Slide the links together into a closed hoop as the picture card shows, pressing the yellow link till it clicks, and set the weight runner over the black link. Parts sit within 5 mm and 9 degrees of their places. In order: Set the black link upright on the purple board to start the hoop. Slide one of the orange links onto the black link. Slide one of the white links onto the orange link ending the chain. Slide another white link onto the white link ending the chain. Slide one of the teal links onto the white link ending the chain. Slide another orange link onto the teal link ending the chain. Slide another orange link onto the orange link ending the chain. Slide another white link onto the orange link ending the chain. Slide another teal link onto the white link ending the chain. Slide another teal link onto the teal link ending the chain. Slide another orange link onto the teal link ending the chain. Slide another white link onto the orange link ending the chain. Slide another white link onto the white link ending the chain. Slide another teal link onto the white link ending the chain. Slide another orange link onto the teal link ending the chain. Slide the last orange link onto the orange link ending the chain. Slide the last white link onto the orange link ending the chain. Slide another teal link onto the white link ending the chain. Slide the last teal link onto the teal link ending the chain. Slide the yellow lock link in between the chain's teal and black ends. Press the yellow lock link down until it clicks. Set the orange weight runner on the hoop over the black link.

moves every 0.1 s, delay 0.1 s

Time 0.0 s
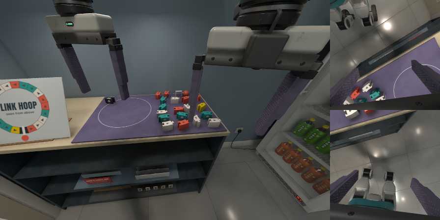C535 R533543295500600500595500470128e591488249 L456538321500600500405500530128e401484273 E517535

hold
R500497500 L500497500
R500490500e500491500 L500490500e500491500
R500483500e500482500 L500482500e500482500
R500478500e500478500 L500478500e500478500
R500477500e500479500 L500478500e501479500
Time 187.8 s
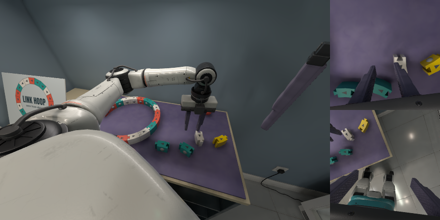C540 R562542272500600500570500428128e591487204 L537604333499600500600501494044e465547343 E546540

L515506495e515504497
L507504497
hold
hold
hold
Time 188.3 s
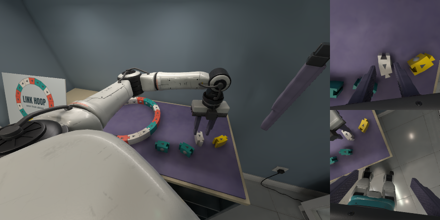C540 R562542272500600500570500428128e591487204 L543606331500600500600500495044e469548343 E546540

L500505501
L500511501
L500514501
L500513500
L500510500
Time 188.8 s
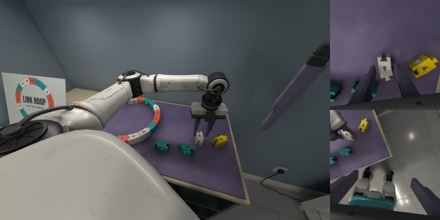C540 R562542272500600500570500428128e591487204 L543611331500600500600500495044e469551342 E546540

L500506500500500500477
hold
hold
hold
hold
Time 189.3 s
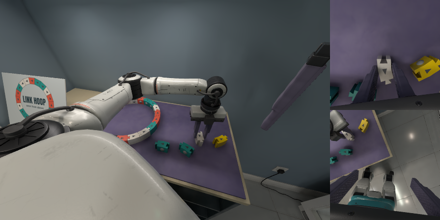C540 R562542272500600500570500428128e591487204 L543613331500600500600500495033e469551342 E546540

hold
L500498500
L500491500
L500483500
L500475500
L498472501
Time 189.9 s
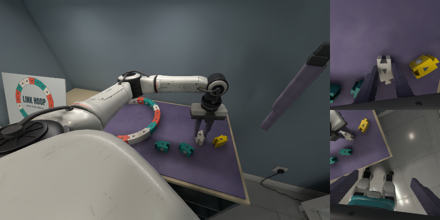C540 R562542272500600500570500428128e591487204 L543608331500600500600500495032e469548343 E546540

L492475502
L483480505500499500500
L469488509
L456495511
L446499514499499501500
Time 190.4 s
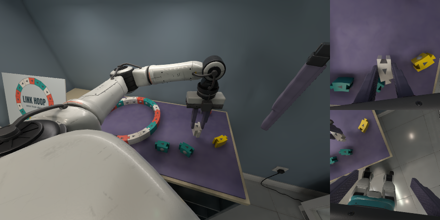C540 R562542272500600500570500428128e591487204 L532597334501600501600499495032e456545344 E546540

L440500516499498501500
L438500516
L437501517500499501500
L437500517500499501500
L437500517500498501500
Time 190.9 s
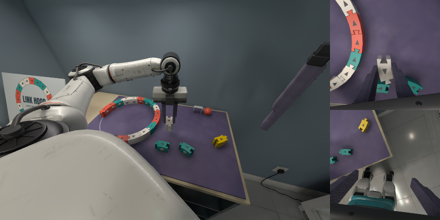C540 R562542272500600500570500428128e591487204 L498597343501600500600499498032e421542336 E546540

L437500517
L437500516
L437500516500499501500
L438500517500498501500e464490462
L438499517e470495463
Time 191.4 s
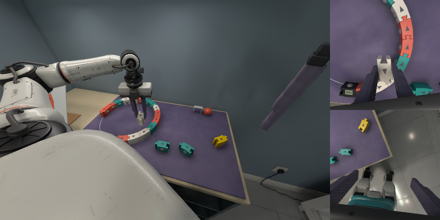C540 R562542272500600500570500428128e591487204 L463597352500600500600500500032e395536316 E546540

L437499517500499500500
L437500517500498500500
L437500517500498501500
L438500517
L439501516501499501500e493498484
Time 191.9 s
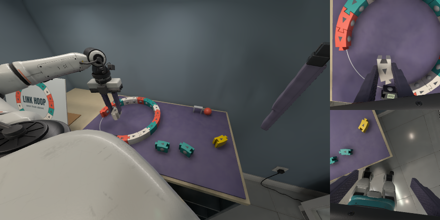C540 R562542272500600500570500428128e591487204 L428597362501600499600499503032e385532299 E546540

L448502514e495502489
L460503511500499501500
L474506507
L484509505
L493509503
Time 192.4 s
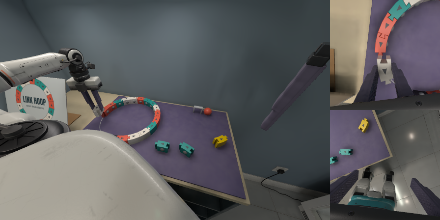C540 R562542272500600500570500428128e591487204 L405600367500600499600500505032e383532296 E546540

L499507501
L501504500
hold
hold
hold
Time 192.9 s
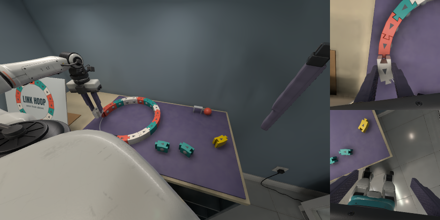C540 R562542272500600500570500428128e591487204 L404602368500600500600500505032e383532296 E546540

L500501500
L500502500
L500504500
L500507500
L500511500
L500515500
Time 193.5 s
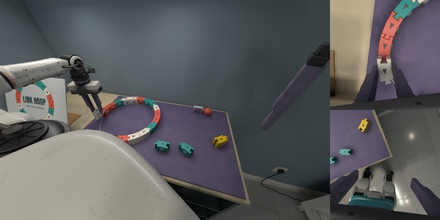C540 R562542272500600500570500428128e591487204 L404606368500600499600500505032e383533296 E546540

L500516500
L500516500
L500513500
L500508500500500500512
L500504500
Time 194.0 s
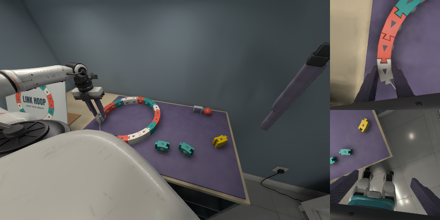C540 R562542272500600500570500428128e591487204 L404613368500600499600500505032e384533297 E546540

hold
hold
hold
hold
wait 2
L500492500e499503498
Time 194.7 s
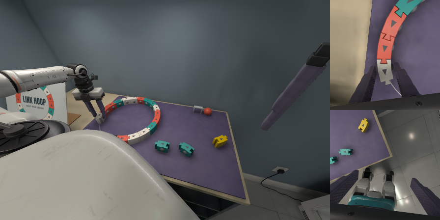C540 R562542272500600500570500428128e591487204 L404613368500600499600500505044e384533297 E546540

L502484499500501500500
L508481496500504500500
L517481493500509500500
L531485489500516500500
L543491484500523500500
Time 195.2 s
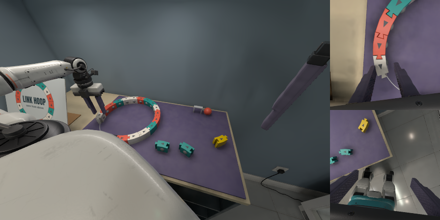C540 R562541272500600500570500428128e591486204 L410604366500600500600500494044e383532296 E546540

L553496480499528500500e503503508
L560499478499531500500e506506515
L563500478500533499500e510505521
L563500477499533499500e512506525
L563500476499533499500
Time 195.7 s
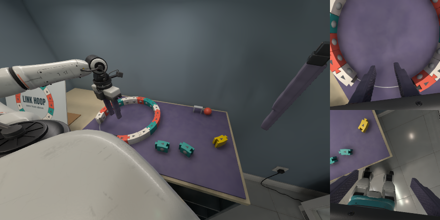C540 R562542272500600500570500428128e591487204 L441603354499600500581501441044e387534305 E546540

L563501475499533499500
L562501474499533500500
L561500473500533499500
L561500472500532499500
L560500471499532499500
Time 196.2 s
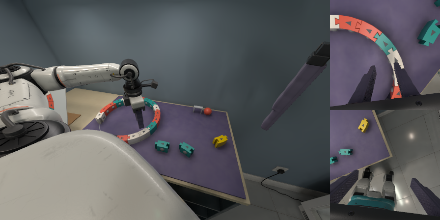C540 R562542272500600500570500428128e591486204 L476603340499600501529501404044e406539327 E546540

L560500471499533499500e557509537
L560501470499533499500
L560500470500532499500
L557500470500531499500
L549502473500527499500
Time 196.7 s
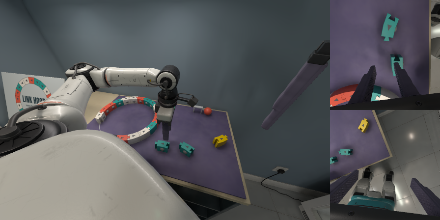C540 R562541272500600500570500428128e591486204 L509603323499600500466500406044e441544343 E546540

L538506479500521499500
L525507487499514499500
L515506492499508499500
L507504496500504499500
hold
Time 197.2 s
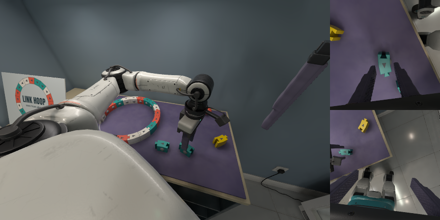C540 R562541272500600500570500428128e591486204 L525605315500600500439500421044e457546344 E546540

hold
hold
L500506501500500500500
L500512501
L499514500
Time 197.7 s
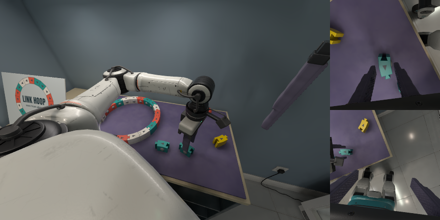C540 R562541272500600500570500428128e591486204 L525608315500600500439500421044e456548344 E546540

L499512500
L500509500
L501506500500501500477
hold
L500501500500500500500
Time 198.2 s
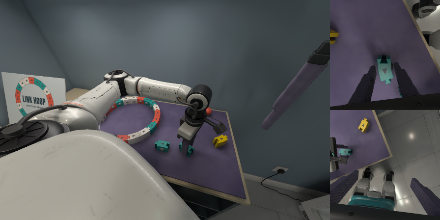C540 R562541272500600500570500428128e591486204 L525613315500600500438500421044e456550344 E546540

hold
hold
hold
L500498500
L500491500
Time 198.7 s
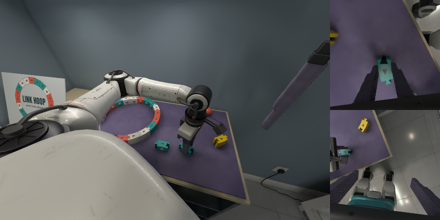C540 R562541272500600500570500428128e591486204 L525613315500600500438500421032e456549344 E546540

L500483500
L500476500
L498472501500499500500
L493474504500495500500
L485480508500490500500
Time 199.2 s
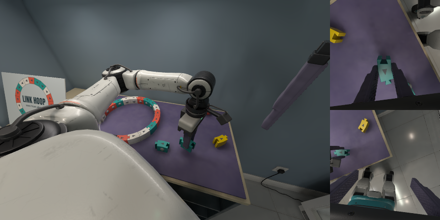C540 R562541272500600500570500428128e591486204 L524600316501600500441501419032e455544344 E546540

L472489515499482501500
L462495522500474501500
L452499526500468500500e441492490
L446500529500464500500
L444500528500463501500
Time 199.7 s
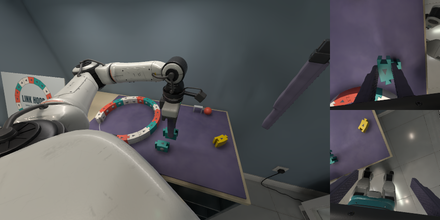C540 R562540272500600500570500428128e591486204 L501596328501600500490500401032e427540339 E546540

L443500527500463501500
L442500526500462501500e444492465
L441500524500462501500e449490461
L440500522500463501500
L440500520500463501500
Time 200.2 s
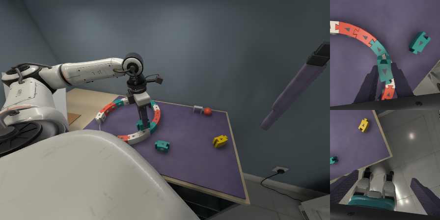C540 R562542272500600500570500428128e591487204 L469597342501600499559499419032e397538319 E546540

L439499518500462501500
L439500515501463501500
L438500513501463501500
L438499513500463501500e482497462
L438500512500463501500e488499469
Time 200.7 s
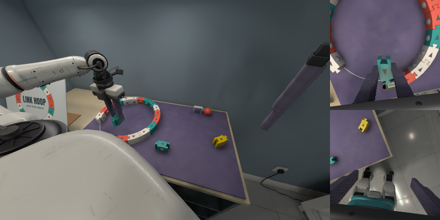C540 R562542272500600500570500428128e591487204 L434597350501600500598499480032e383534295 E546540

L439501511500464501500e491498473
L448502508500469501500
L460504506500476501500
L474506505501484501500
L485508503501491501500
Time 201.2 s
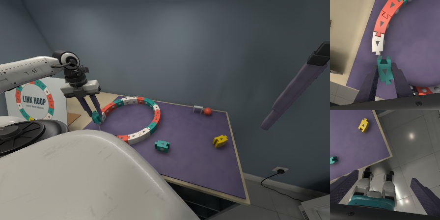C540 R562541272500600500570500428128e591487204 L408599354500600500595500532032e380533285 E546540

L493509502500496501500
L498507501
L500504500
hold
hold
